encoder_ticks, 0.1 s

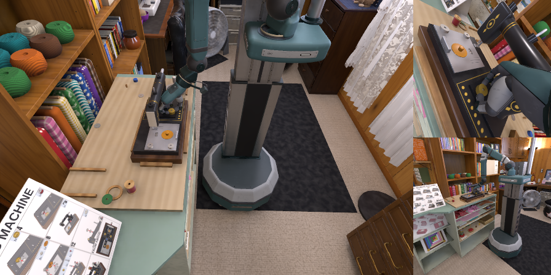R joints 66 51 129 -40 -6, 249 -408 952, -4 -7 -100, 48 -88 5, 12, tips 14 28 108, 17 64 109, 7 45 62. Torso joints 838. Base. Camera 954 -257 1606, -66 0 -75, -2 100 2
2802,2627,3515,1596,1977,12,14,28,108,17,64,109,7,45,62,838,0,0,2048

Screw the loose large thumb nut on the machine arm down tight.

2806,2626,3512,1604,1974,16,14,24,108,17,68,109,7,45,62,837,0,0,2049
